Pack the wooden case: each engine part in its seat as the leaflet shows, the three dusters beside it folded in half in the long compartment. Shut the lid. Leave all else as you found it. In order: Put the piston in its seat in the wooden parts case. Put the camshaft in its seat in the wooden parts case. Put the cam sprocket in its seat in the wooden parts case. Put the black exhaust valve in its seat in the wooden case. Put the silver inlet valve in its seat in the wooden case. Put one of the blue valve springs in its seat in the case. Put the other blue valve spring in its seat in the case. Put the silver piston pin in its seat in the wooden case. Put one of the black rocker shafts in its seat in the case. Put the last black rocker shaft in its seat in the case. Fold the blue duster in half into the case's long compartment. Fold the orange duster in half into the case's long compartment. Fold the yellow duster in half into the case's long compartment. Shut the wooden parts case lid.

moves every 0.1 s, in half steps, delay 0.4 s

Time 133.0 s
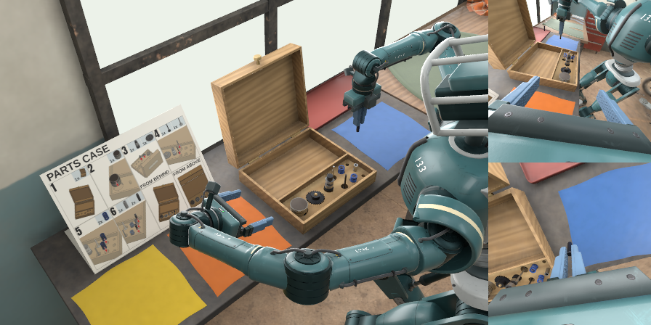C544 R578752548500600501583499556009e644702587 L496734451571538560565500424110e520700379

R473520440498492500500
R483536462
R493542483
R499538496
R500526500
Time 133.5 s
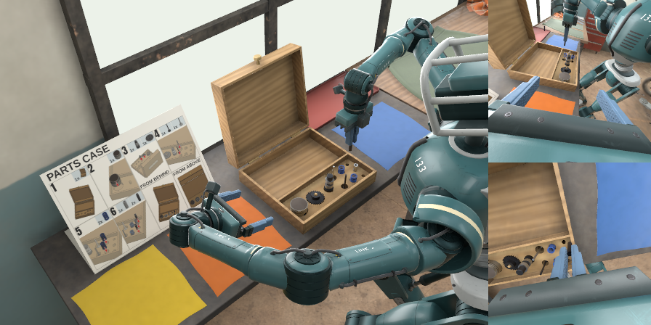C544 R569752527501600500577499564009e621695582 L496734450571537560565500424110e520700379

R500514502
hold
hold
hold
hold
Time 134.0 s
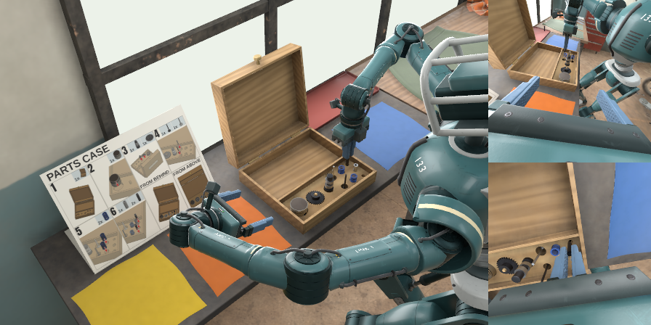C544 R567761524500600500577500564009e614698581 L496734451571537560565500424110e520700379

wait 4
R502502500
hold
R502504500
hold
hold
hold
R500500500
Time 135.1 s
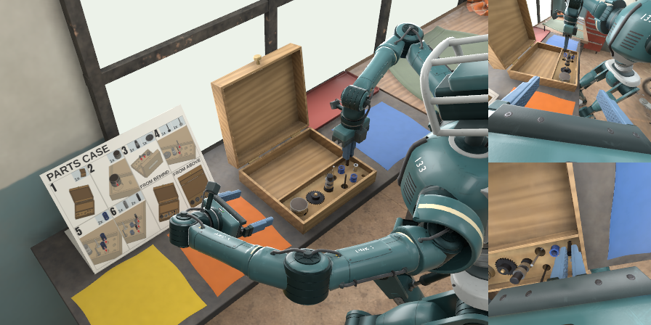C544 R568762524500600500577500564009e615699581 L496734451571537560565500424110e520700379

hold
R500502500
R500504500
R500506500
R500506500e500494498
R500506500
R500506500
R500508500
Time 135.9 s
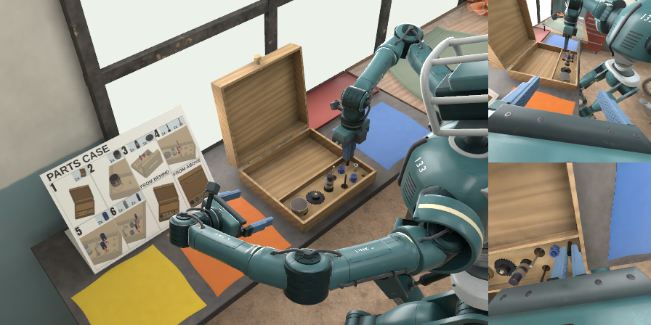C544 R568763524500600500577500564009e614699581 L496734451571537560565500424110e520700379

R500508500
R500508500
R502508500
R502508500
R500506500
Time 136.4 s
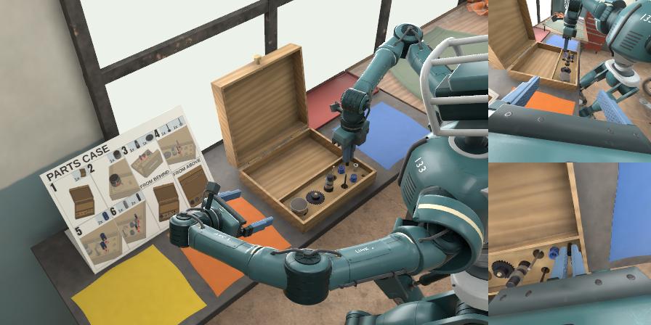C544 R568765524500600500577500564009e614699581 L496734451571537560565500424110e520700379

R500504500
R500504500
hold
R500504500
hold
